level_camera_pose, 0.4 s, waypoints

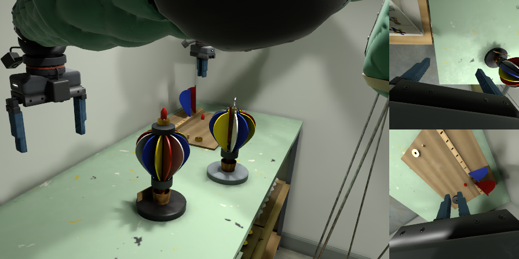R 50 301 1482, 4 100 2, -66 1 75, 17. L -253 256 601, 1 100 0, 61 0 80, 110. Base. Camera 547, 2 35 93, 100 -6 0
R513575621504600502434501575017 L437564400501600500561500580110 B500500500

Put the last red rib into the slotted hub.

R503583646506600499508501600017 L437564400500600500561500580110
